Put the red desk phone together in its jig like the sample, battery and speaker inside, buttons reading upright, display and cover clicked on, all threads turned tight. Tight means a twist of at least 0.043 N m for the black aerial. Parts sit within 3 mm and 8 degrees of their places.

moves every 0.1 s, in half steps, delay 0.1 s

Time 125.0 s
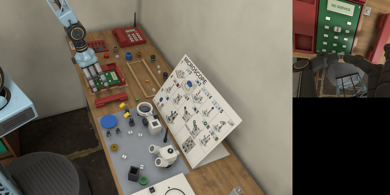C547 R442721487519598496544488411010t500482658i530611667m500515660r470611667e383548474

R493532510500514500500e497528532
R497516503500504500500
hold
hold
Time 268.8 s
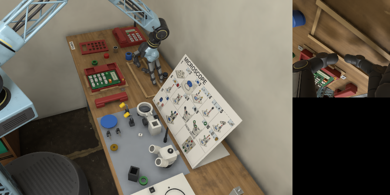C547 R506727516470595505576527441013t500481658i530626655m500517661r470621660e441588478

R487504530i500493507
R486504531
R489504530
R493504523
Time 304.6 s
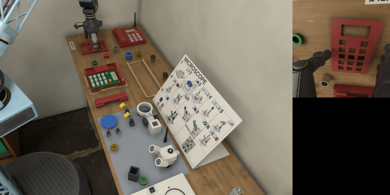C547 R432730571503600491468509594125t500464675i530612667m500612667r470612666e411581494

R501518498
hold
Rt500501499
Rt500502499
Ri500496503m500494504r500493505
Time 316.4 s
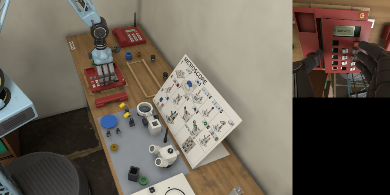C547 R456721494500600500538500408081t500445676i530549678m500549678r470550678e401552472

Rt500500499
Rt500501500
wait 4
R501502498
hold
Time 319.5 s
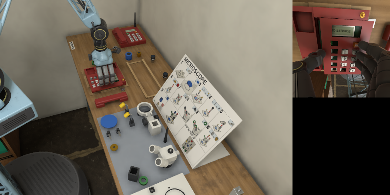C547 R456723493500600500538500408081t500446676i530551678m500551678r470552678e402553473

R500520500r500499500
R501522498
R501524498
Rm500501500
hold
R500526500r500498501
hold
Rm500501501
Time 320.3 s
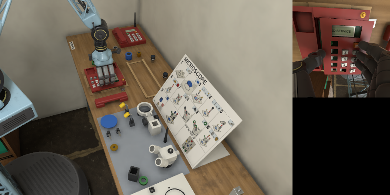C547 R456724493500600500538500408082t500447675i530552678m500551678r470553677e403553473

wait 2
R501528498
R501530498t500500502r500497502
R501534498
hold
Rm500502501r500497502
R498536499t500500501
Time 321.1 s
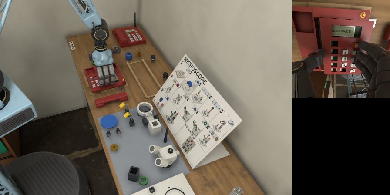C547 R456723493499600500538500408081t500446676i530551678m500551678r470552678e403553473

Rr500496501
hold
hold
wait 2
Rt500499502
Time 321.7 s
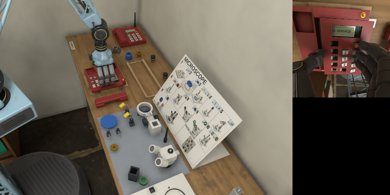C547 R456723493499600500538500408081t500447676i530552678m500551678r470552678e403553473

Rr500495502
hold
hold
R500516500t500499501r500495501
R501526498m500503500
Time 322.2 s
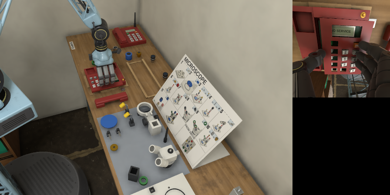C547 R456723493499600500538500408082t500446676i530552678m500552679r470552679e403553473

R499528498m500500499
R499524498t500503500i500498500m500499500r500497500
R498520499t500509499i500495500m500496500r500496500
R498516499t500513499i500493500m500493500r500494500
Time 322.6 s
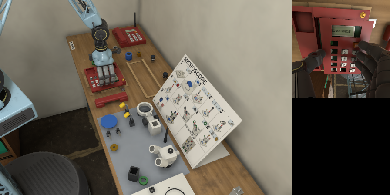C547 R456723493499600500539501408082t500447676i530551678m500552678r470552678e403553473

R499512498t500511499i500495500
R499504498t500508500i500496500m500495500r500494500
R501482498t500505500i500497500m500498500r500497500
R501462498t500501500i500498500m500500499
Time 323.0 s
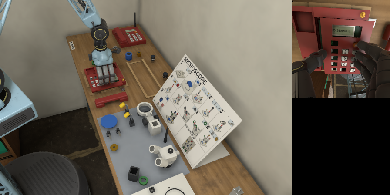C547 R456722493500600500538500408071t500453676i530547678m500547678r470548678e401552472

R500464500t500497500i500501500m500501500
Rt500493500i500504500m500504500r500504500
hold
R500502500i500504500
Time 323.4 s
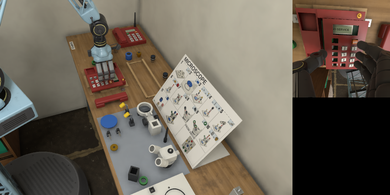C547 R456717493500600500538500408078t500448676i530550678m500550678r470550678e399549470

Rt500499500i500501500m500501500r500501500
R501500498504500501500t500496500i500504500m500503500r500503500
R501502496506500502500t500493500i500507500m500507500r500507500
R502502492506500502500t500490500i500510500m500510500r500510500
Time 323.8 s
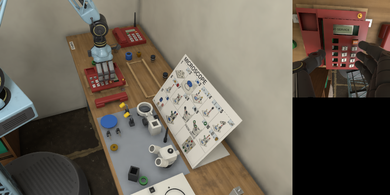C547 R456717493500600502538502408085t500445676i530553678m500553678r470553678e400549469

R500502492506500502500t500488500i500511500m500511500r500511500
R500502494507500504500t500488500i500511500m500512500r500511500
R502500492507500504500t500488500i500512500m500512500r500512500
R502500492508500502500t500487500i500512500m500512500r500512500
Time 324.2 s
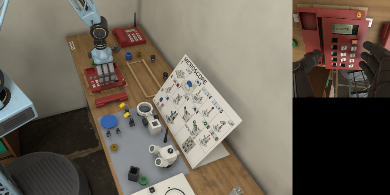C547 R457718491498600506538507408112t500432676i530567678m500567678r470567678e405547464

R502500494506500502500t500490500
R500502494505500504500
R502502494507500504500t500497500
R502502492508500502500
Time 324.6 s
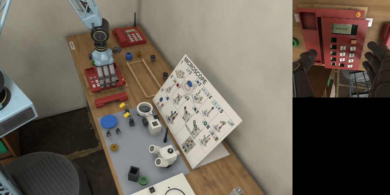C547 R457718490496599511538512408129t500423676i530575678m500575678r470575678e410546460

R502500492508500502500
R500502494506500502500
R500502494505500504500
R502500492507500504500
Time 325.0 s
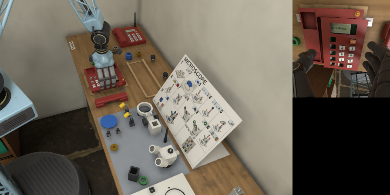C547 R457718489494599515538516409130t500422676i530575678m500575678r470575678e414546456

R502502494508500502500
R501510496
R498518499
R500520500
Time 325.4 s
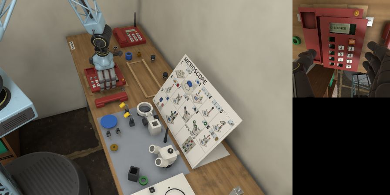C547 R457720488493598518538520410130t500422676i530575678m500575678r470575678e419546453

R501520498
R500520500
R500520500
R500512500
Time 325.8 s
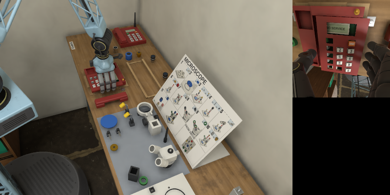C547 R457724488493598518538520410130t500422676i530575678m500575678r470575678e422549454

hold
R500500500
hold
R500500500
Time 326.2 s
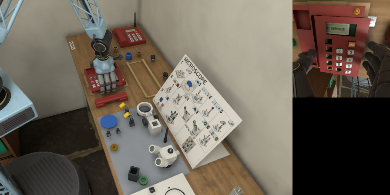C547 R457725488493598518538520410130t500422676i530575678m500575678r470575678e423549454

R497498503
R496496507
R498496508
R498498506
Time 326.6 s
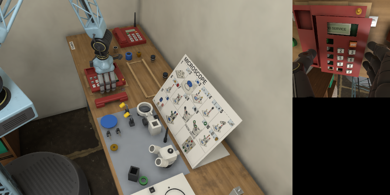C547 R456724489493598519538520410130t500422676i530575678m500575678r470575678e422549454

R499500504
R499500504
R499500504
R499500504
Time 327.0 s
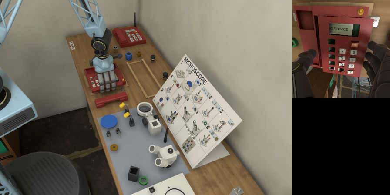C547 R456724490493598518538520409130t500422676i530575678m500575678r470575678e421549455

R499500504
R499500504
R499500504
R499500504
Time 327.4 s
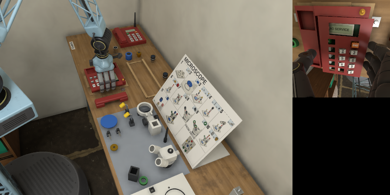C547 R456724491493598518538520409130t500422676i530575678m500575678r470575678e421549455

R499500504
R499500504
hold
hold
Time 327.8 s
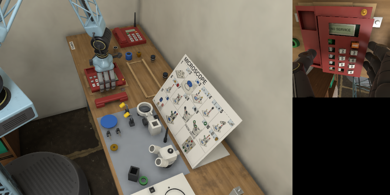C547 R456724492493598518538520410130t500422676i530575678m500575678r470575678e421549456

R500498500
hold
hold
hold
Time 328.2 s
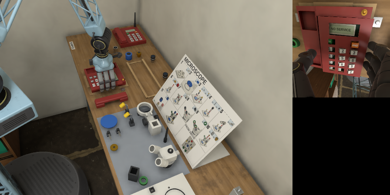C547 R456724492493598519538520410130t500422676i530575678m500575678r470575678e421549456

hold
hold
hold
hold
hold
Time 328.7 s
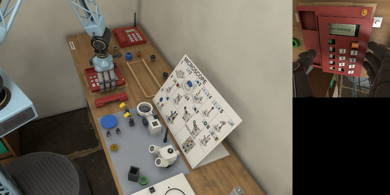C547 R456724492493598519538520410130t500422676i530575678m500575678r470575678e421549456

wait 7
R499500502
hold
R499500504
hold
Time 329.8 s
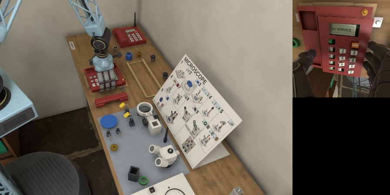C547 R456724492493598518538520410130t500422676i530575678m500575678r470575678e421549456

R499500504
hold
R499500502
R499500502
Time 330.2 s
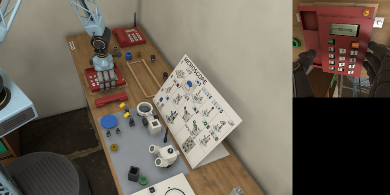C547 R455724493493598518538520409130t500422676i530575678m500575678r470575678e420549456

hold
hold
hold
hold
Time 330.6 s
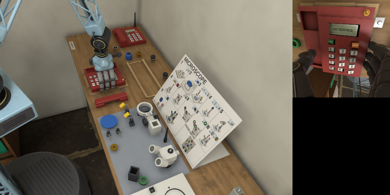C547 R455724493493598518538520410130t500422676i530575678m500575678r470575678e420549456

hold
hold
hold
hold
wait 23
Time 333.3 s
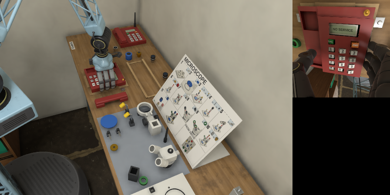C547 R455724493493598519538520410130t500422676i530575678m500575678r470575678e420549456

hold
hold
hold
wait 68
R499498502
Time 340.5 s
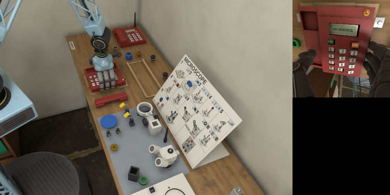C547 R455724493493598519538520410130t500422676i530575678m500575678r470575678e420549456

hold
R499500502
R498500501
R497500503
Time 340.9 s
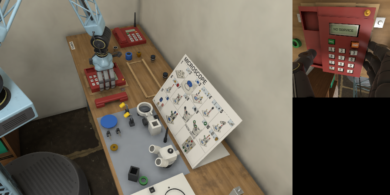C547 R455724493493598519538520409130t500422676i530575678m500575678r470575678e420549457

hold
R499500502
hold
hold
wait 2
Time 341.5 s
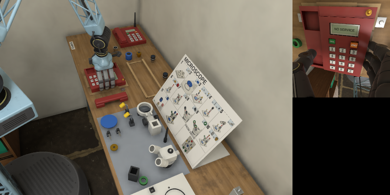C547 R455724494493598519538520410130t500422676i530575678m500575678r470575678e420549457

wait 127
R501496498
R501490496
R501478498
R499472502
R496474507
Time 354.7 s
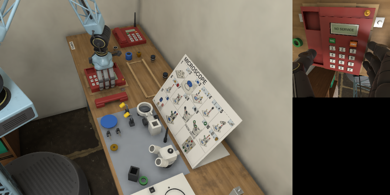C547 R455721493493598519538520410130t500422676i530575678m500575678r470575678e417547456

R494482515
R488490526
R483496535
R482500539499500502500
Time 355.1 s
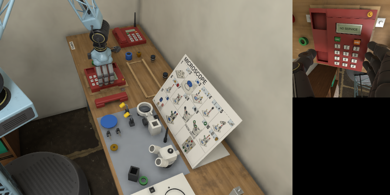C547 R453718497493598519538520409130t500422676i530575678m500575678r470575678e412546458

R483500537
R489500524
hold
hold
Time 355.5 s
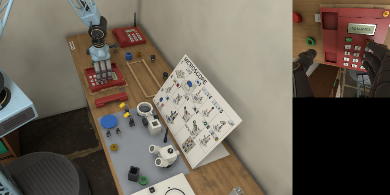C547 R450718504493598518538520409130t500422676i530575678m500575678r470575678e410547461

hold
hold
R500502500
hold
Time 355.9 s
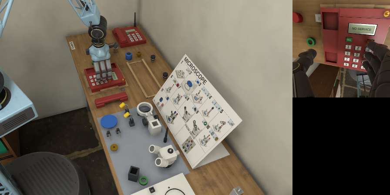C547 R450718504493598518538520409130t500422676i530575678m500575678r470575678e410547461

R500504500
R500504500
R500500500
hold
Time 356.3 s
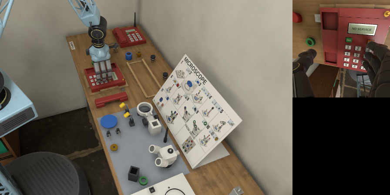C547 R450718504493598518538520409130t500422676i530575678m500575678r470575678e410547461

hold
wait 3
Rt500502500
R500494500t500506500i500497500m500497500r500497500
R500492500t500509500i500493500m500493500r500493500
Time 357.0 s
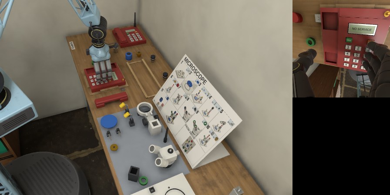C547 R450718504492598518538520409129t500423676i530575678m500575678r470575678e410547460

R502498494499500498500t500511500i500490500m500490500r500490500
R505508489495500496500t500509500i500489500m500489500r500489500
R508508488492500498500t500507500i500489500m500489500r500489500
R508504488492500498500t500505500i500489500m500489500r500489500
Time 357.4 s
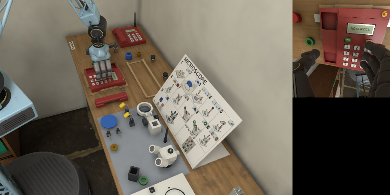C547 R451718502494598516538517409108t500433676i530564678m500564678r470564678e409547462

R508502488492500498500t500505500i500489500m500489500r500489500
R508502486493500496500t500507500i500495500m500495500r500495500
R508504488493500496500t500508500i500495500m500496500r500496500
R506504487492500498500t500501500i500499500m500499500r500499500
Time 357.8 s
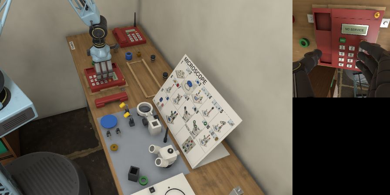C547 R453719499496599511538512408092t500439676i530554678m500554678r470554678e406548465

R506506487490500497500t500506501i500494500m500494500r500494500
R506506487490500497500t500499500i500499500m500499500r500499500
R508506488493500496500t500503500r500499500
R508504488493500496500t500504500m500501500r500501500
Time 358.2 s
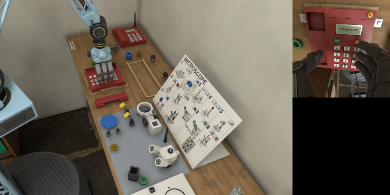C547 R454720497498600505539506408085t500442676i530550678m500551678r470551678e403550469

R508506488493500496500t500501500i500500499
R505506489492500498500t500514499i500493499m500492499r500493499
Rt500501500i500501500m500501500r500501500
Rt500501500m500501500
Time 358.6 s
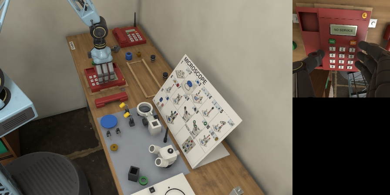C547 R456721494500600500538500408076t500449676i530548677m500548678r470548678e401551472

hold
Ri500501500m500502500
R502500501
R502506501
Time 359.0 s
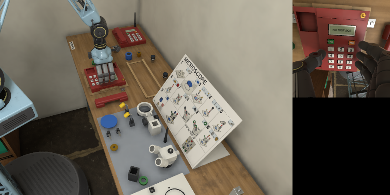C547 R456721494500600500539500408081t500447676i530551678m500551678r470552678e401551472

R502514501
R500514500
R500508500
hold
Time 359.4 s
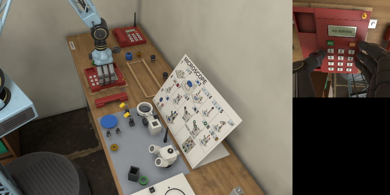C547 R456723494500600500539500408081t500447676i530551678m500551678r470552678e402553473

R501502498
hold
hold
R500500500
R500506500
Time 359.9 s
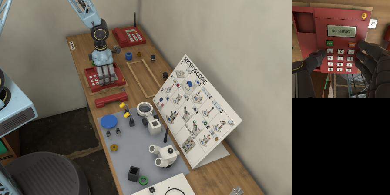C547 R456724494500600500539500408081t500447676i530551678m500551678r470552678e402553473

R500510500
R500516500
R500520500i500501500
R500522500
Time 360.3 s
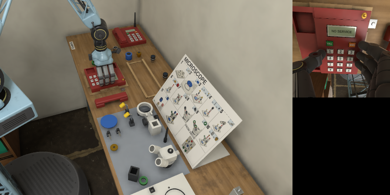C547 R456724494500600500538500408081t500447676i530551678m500551678r470552678e402553474

Rt500499500
R499522502r500500501
R500524500502500501500i500501501
Rm500501501
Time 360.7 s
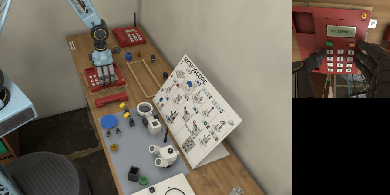C547 R456724494501600499538499408081t500447676i530551677m500551677r470552677e402554475

Rt500499500
Ri500502501
hold
hold
R500510500502500501500m500501501
